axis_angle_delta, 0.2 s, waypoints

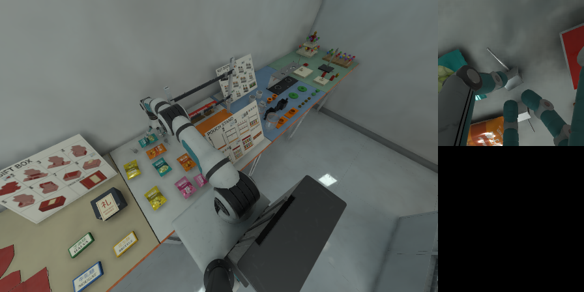R 786 -26 48, 0 0 -100, -98 -18 0, 25, tips 0 -20 147, 110 -35 132, 12 16 146, -12 17 147, -111 -36 131. Base. Camera -3 138 863, 42 -39 -82, -68 -73 0

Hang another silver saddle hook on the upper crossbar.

position: -0.1 -0.3 -1.4; rotation: -0.38 -0.48 -0.79 0.8; gripper: 2.6; index: 0.4 -0.1 -0.4; middle: 0.0 0.1 0.0; ring: 0.0 -0.1 0.0; little: -0.3 -0.1 -0.3
base: 0.0 0.0 0.0
